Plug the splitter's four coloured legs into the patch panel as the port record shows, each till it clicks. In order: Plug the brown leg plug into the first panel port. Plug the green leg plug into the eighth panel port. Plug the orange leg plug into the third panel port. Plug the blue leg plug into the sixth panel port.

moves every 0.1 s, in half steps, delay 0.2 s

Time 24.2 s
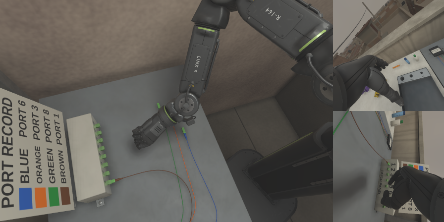C564 R484662309437574525457494410009t514524591i514555591m505536562r492533556l482533550e539576367 L550566182500600500578500562080t513510603i518411604m503410605r489410602l476412586e643522177

R538518592503550499500
R535522589503550499500
R534526582503552499500
R531532575502552501500
R527536565503552499500
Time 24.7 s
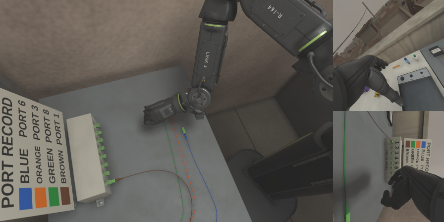C564 R492665329450574546428494431009t514524591i514555591m505536562r492533556l482533550e540572368 L550566182500600500578500562080t513510603i518411604m503410605r489410602l476412586e643522177

R522540555503550499500
R518540543503546499500
R515540532503538499500
R510540522502526501500
R506534513500516500500
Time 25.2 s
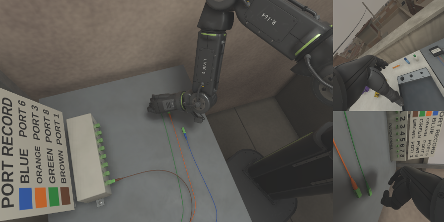C564 R497673342469573561409494460009t514524591i514555591m505536562r492533556l482533550e539578368 L550566182500600500578500562080t513510603i518411604m503410605r489410602l476412586e643522177

R504522506
hold
hold
hold
hold
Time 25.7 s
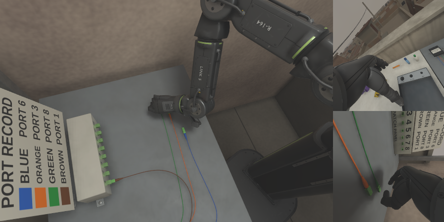C564 R498678344475573563405495469009t514524591i514555591m505536562r492533556l482533550e538585367 L550566182500600500578500562080t513510603i518411604m503410605r489410602l476412586e643522177

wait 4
R503508499502502501500
R503518499
R503526499500502500500
R503528499
R503524499
R503520499
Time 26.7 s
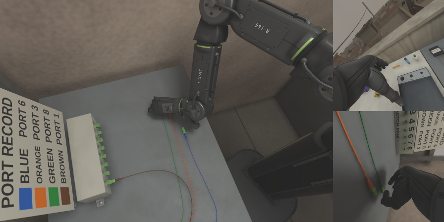C564 R498682344476573564405495470009t514524591i514555591m505536562r492533556l482533550e538588366 L550566182500600500578500562080t513510603i518411604m503410605r489410602l476412586e643522177

hold
R504504501
hold
hold
Rt502499501
hold
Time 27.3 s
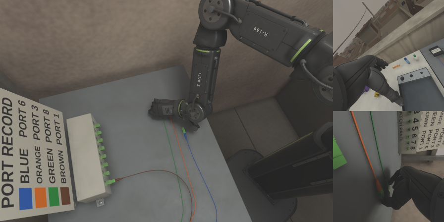C564 R498685344476573564405495470008t513525590i514555591m505536562r492533556l482533550e538591366 L550566181500600500578500562080t513510603i518411604m503410605r489410602l476412586e643522177

Rt501503501i500495500
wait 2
Rt501502500i500495500
hold
Rt501502500i500495500
Rt501503500i501495500
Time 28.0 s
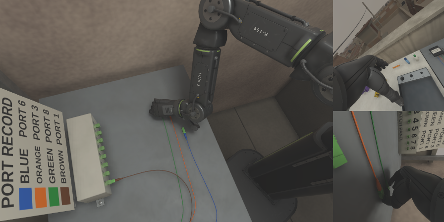C564 R499685344476573564405495470003t513528590i515551592m505536562r492533556l482533550e538591366 L550566181500600500578500562080t513510603i518411604m503410605r489410602l476412586e643522177

R502502501t501499500i500499500
Rt501501499i501497498m500501499r500500499l501500499
Rt501504497i501495496m500500498r500500498l501500498
Rt501506497i501494496m500500497r500500497
Rm500500497l501500498
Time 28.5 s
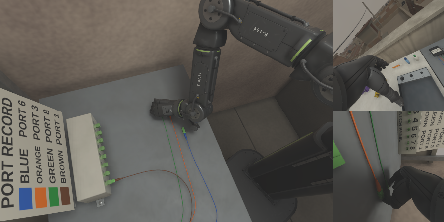C564 R498685344476573564405495470001t514529590i515548592m505536562r492533555l482533550e538591366 L550566181500600500578500562080t513510603i518411604m503410605r489410602l476412586e643522177

Rt501506498i501494498m500500497r500500498l501500498
Rm500500497r500500498
Rr500500498l500500498e507508504
Ri501493497m500500497r500500498l500500498
Re514514509
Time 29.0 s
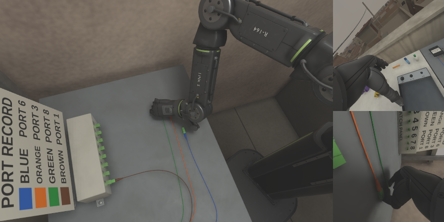C564 R498685344476573564405495470000t514529590i515547591m505536557r492533552l483533547e538591366 L550566181500600500578500562080t513510603i518411604m503410605r489410602l476412586e643522177

Rm500500498r500500498l500500498
Re517512512
Rm500501499r500501498l500501499e521516513
Re526518517
Re536528520
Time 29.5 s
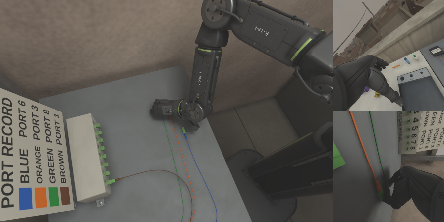C564 R498685344476573564405495470000t514529590i515547591m505536554r492533549l482533544e540592367 L550566182500600500578500562080t513510603i518411604m503410605r489410602l476412586e643522177

R503502499e548536526
Re568552530
Rm500501499r500501499l500501499e588566533
R503502505e606578530
Re615586520
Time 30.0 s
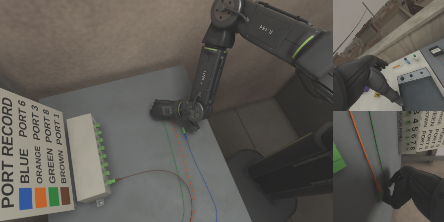C564 R498685343476573564405495470000t514529590i515547591m505537553r492534548l482534544e548598371 L550566182500600500578500562080t513510603i518411604m503410605r489410602l476412586e643522177

Re618592504
Rr499501500e619596488
Re616598472
Re613600456
Re605598441
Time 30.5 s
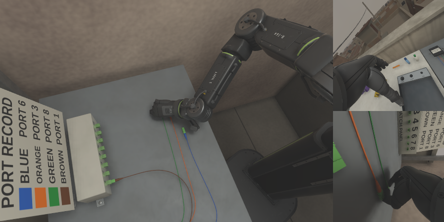C564 R498685343476574563405495470001t514529590i515547591m505538553r492535547l482535543e570615375 L550566181500600500578500562080t513510603i518411604m503410605r489410602l476412586e643522177

Re597594426
R501500503502498501500e580576429
R503496503502490501500e553538460
R503490503502480501500
R501484503499470502500i501495498
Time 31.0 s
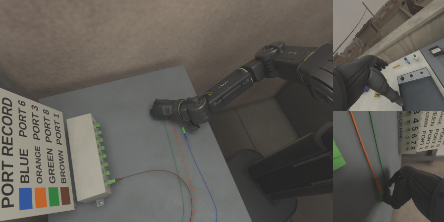C564 R498685344476573563405495469001t514529590i515547591m505538553r491536547l482535543e591634363 L550566181500600500578500562080t513510603i518411604m503410605r489410602l476412586e642522177

R498478499499460502500t501504499i500497499
R497474497499454502500t501503499i500498499m500499501l500500501
R494474494500452500500m500499502r500500501
R490474493500450500500r500500502
R487476489500450500500m500500502l501499501
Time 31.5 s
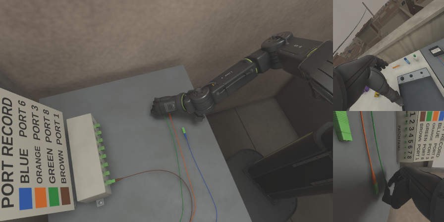C564 R497681343460573556416495446001t514529590i515547592m505538553r491536547l482535543e595628368 L550566182500600500578500562080t513510603i518411604m503410605r489410602l476412586e643522177

R484476491500450500500
R483476488500450500500
R479476487500450500500
R479480487498454499500
R481486488498460499500e458454514
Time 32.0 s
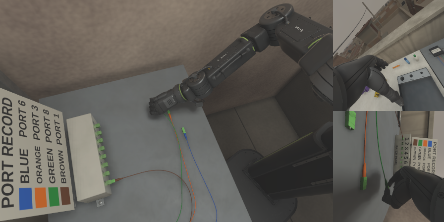C564 R493676341443573538440495420001t514529590i515548592m505537555r491536549l482534544e588613378 L550566182500600500578500562080t513510603i518411604m503410605r489410602l476412586e643522177

R485488489500468500500e473476506
R487488489500472500500e480488502
R488488492500474500500e483492501
R487488494499478502500e484494499
R487490496499480502500e484496499
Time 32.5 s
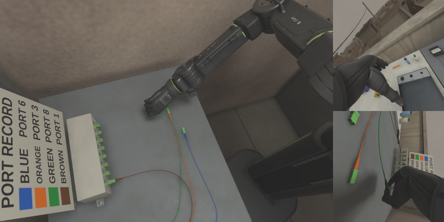C564 R489674338436574521464496407001t515529590i515548592m505537555r491536549l482534544e580603382 L550566182500600500578500562080t513510603i518411604m503410605r489410602l476412586e643522177

R487492494499482502500e486502498
R487492494499482502500e498522493
R487490489499478502500e513548485
R481488488500470500500
R474486483500460500500
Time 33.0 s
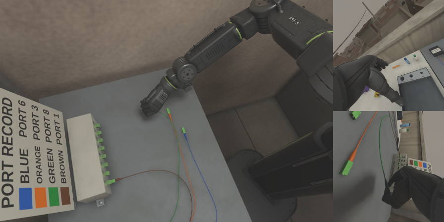C564 R486672336433573512477495403001t515529590i515548592m505537555r491536549l482534544e577603381 L550566182500600500578500562080t513510603i518411604m503410605r489410602l476412586e643522177

R466486481498452499500
R463488478497450501500i501496498
R461490477497450501500t500504498i501495497m500500499r500500499
R457490476499452502500t500505498i501494497l500501499
R443492469500460500500t500504498i501496498m500500498r500500498
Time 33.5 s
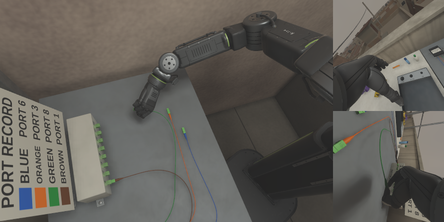C564 R479671332433573491508495400001t515529590i515548592m505537555r491536549l482534544e575616375 L550566182500600500578500562080t513510603i518411604m503410605r489410602l476412586e643522177

R424494461500472500500t500502499i501497499m500500499r500500499e393496455
R411502457502484501500m500500501r500500501l500500501e394498443
R410510459502494501500t500503499i500496498r500500501e401504435
R425516465t500504498m500500501
R445516476t501505498i501495497m500500499r500500499l500500499
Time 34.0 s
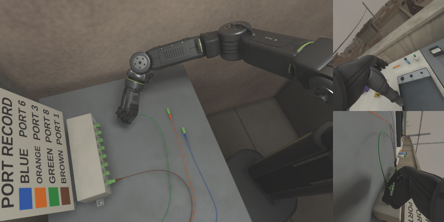C564 R464671324436573475531494405001t514529590i516547592m505537554r491535549l482535544e555618367 L550566182500600500578500563080t513510603i518411604m503410605r489410602l476412586e643522177

R471512486i501494497
Rt500506497m500500498r500501498
R499500497
Rt500503498i501497498
Rt501502499m500500501r500500501
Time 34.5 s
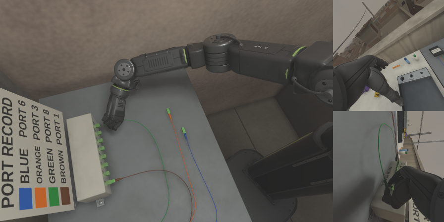C564 R455674320436573475531495405000t514529590i515547592m505537553r491536548l481535543e544620357 L550566182500600500578500562080t513510603i518411604m503410605r489410602l476412586e643522177

Rm500500502r500499501l501500501
Rr500499502
Rt500503499m500500502
hold
hold
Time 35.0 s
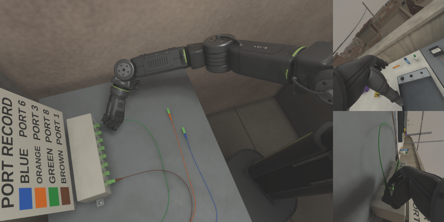C564 R454674320436573475531495405001t515529590i516547591m505537555r492535549l482535544e544620356 L550566182500600500578500562080t513510603i518411604m503410605r489410602l476412586e643522177

hold
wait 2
R501496498501496498500
R499496497499494497500
R493496496499492496500
R491498495
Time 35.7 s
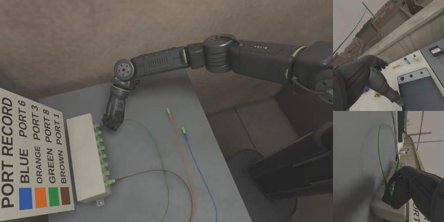C564 R454674320437573475531495405001t514529590i516547591m505537556r492535549l482535544e543620356 L550566182500600500578500562080t513510603i518411604m503410605r489410602l476412586e643522177

R489498494501496498500
R491496495
R493496496
R494498498
R494498498
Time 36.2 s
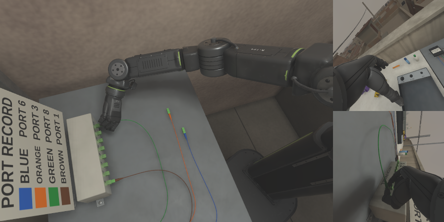C564 R452674319439575472535494406001t514529590i516547591m505537556r492535549l482535544e539620352 L550566182500600500578500562080t513510603i518411604m503410605r489410602l476412586e643522177

R497498497
hold
Rt500504499
Ri500496498m500500499r500500499
Rt500505498m500500498
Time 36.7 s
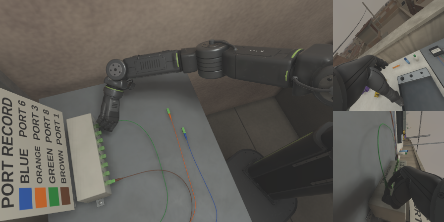C564 R451673319439575472535494406001t515529590i516547591m505537556r492535549l482535544e538620350 L550566182500600500578500562080t513510603i518411604m503410605r489410602l476412586e643522177

Rt500506498i501495498r500501498l500500499
Rt500507497i501494497
R498498499t501514493i502488493r500500499
R492498498t503522485i505481485m500500501r500500501l500500501
R489498494t504526480i506477480m500501500
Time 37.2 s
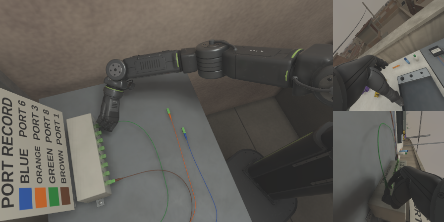C564 R451673319439575473535494406001t515529590i516547591m505537554r492536548l482535543e538620350 L550566182500600500578500562080t513510603i518411604m503410605r489410602l476412586e643522177

R485498493r500500499l501500500
R483498493t504527480i506476480m500500499l500500499
R482498492i506476479
R482500492m500500499
R482500492
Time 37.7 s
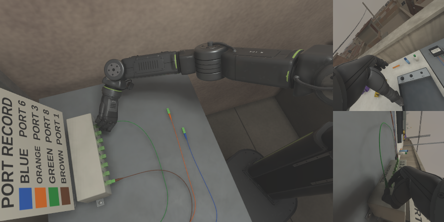C564 R450673318439575472535494407000t516530590i516547591m505538554r492536547l482535543e535619348 L551566182500600500578500562080t513510603i518411604m503410605r489410602l476412586e643522177

R485500493
hold
R489500494
R495500496
R501500498
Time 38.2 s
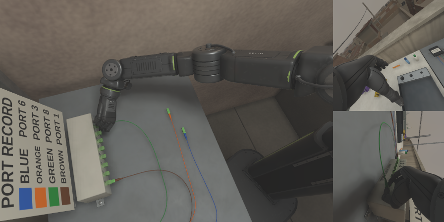C564 R448673318439575472535494407000t516530590i516548591m505538553r492536547l481535543e534619345 L551566182500600500578500562080t513510603i518411604m503410605r489410602l476412586e642522177

R507500498
R507500498
R507500498
hold
hold
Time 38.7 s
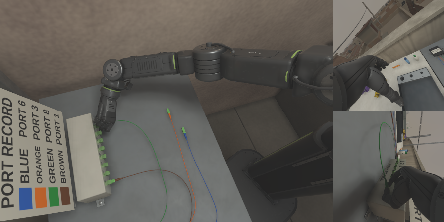C564 R449673318439574473535494406000t516530590i516547591m505538553r492536547l481535543e535619348 L550566182500600500578500563080t513510603i518411604m503410605r489410602l476412586e642522177

hold
R504496499
hold
hold
R504498499
R504496499
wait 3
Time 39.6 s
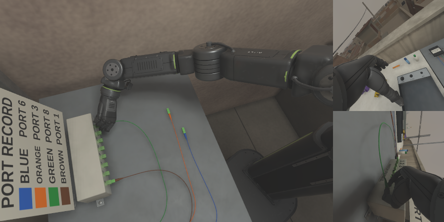C564 R449673318439575472535494406000t515531591i515548592m505538553r492536547l481535543e536619348 L550566182500600500578500562080t513510603i518411604m503410605r489410602l476412586e643522177

Rt504525480r500501500
R504498499t502513492i503486492
R505500497t500499500i500499500r500499500
Ri500501500r500499500
Rt500498500i500502500
Rt501498500i500503500
Rt501497500i500504500
Rt500494500i499506500m500499504r500499502l500499503
Rt499496500m500500505r500499505
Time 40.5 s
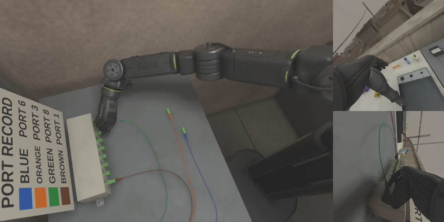C564 R449673318439575472535494406003t515528591i515549592m505538553r492535547l481535543e536620348 L550566182500600500578500562080t513510603i518411604m503410605r489410602l476412586e643522177

Rt499498500m500500505l501498503
Rt499501500m500500505l501499503
Rm500499504r500500502l501499503
Rm500499504l500500503
Rr500500502
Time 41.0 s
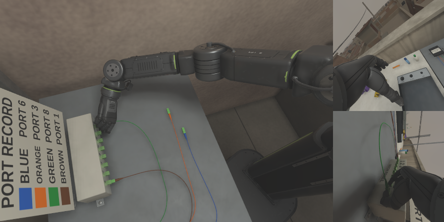C564 R449673318439575472535494406010t515523591i514555592m505537559r492534552l482533547e536620348 L550566182500600500578500562080t513510603i518411604m503410605r489410602l476412586e643522177

hold
R510490503r500500502
R517478506
R527470509500506500500
R533466508500518500500
R541468511500530500500
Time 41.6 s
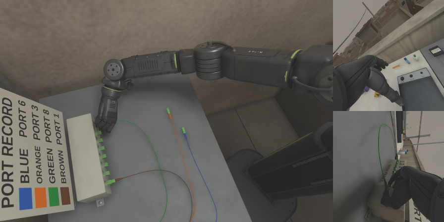C564 R450672318439575473535494406009t515524591i514555592m505536562r492534555l482533550e537619350 L550566181500600500578500562080t513510603i518411604m503410605r489410602l476412586e643522177

R549470511499538502500
R557472512499542502500
R561474513499544502500e572448576
R566478517500546500500e564436569
R568482518500546500500e552422561
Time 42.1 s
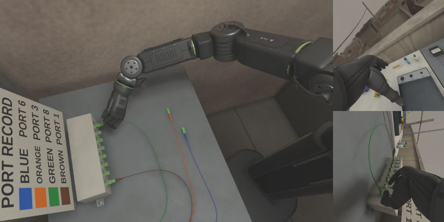C564 R458666322435575487514495401009t515524591i514555592m505536562r492534555l482533550e551615366 L550566182500600500578500562080t513510603i518411604m503410605r489410602l476412586e643522177

R568486518500544500500e541420549
R565490513499538502500e545450536
R562492509497534501500e575526516
R563494514497538501500e609594495
R565496519499544502500
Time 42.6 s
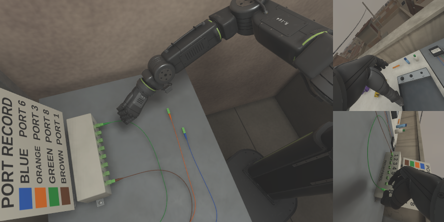C564 R471663326434575509481496402009t515524591i514555592m505536562r492534555l482533550e562601378 L550566182500600500578500562080t513510603i518411604m503410605r489410602l476412586e643522177

R569502522501548503500
R569504522501548503500
R569508522502548501500
R567512521502548501500
R563516520502548501500
